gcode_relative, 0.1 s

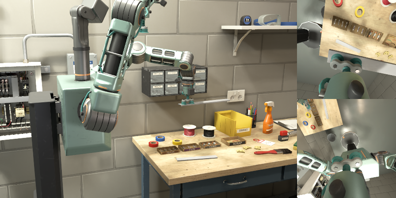R 316 29 1606, 0 0 -100, 0 -100 0, 40. L 652 272 1208, 1 0 -100, 100 5 1, 0. Camera -116 -1303 1641, 32 92 -23, 95 -32 0

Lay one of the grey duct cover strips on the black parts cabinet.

T2 G91 G1 X-4.0 Y13.9 Z19.6 A0.2 B-0.3 C-0.9 S0.0
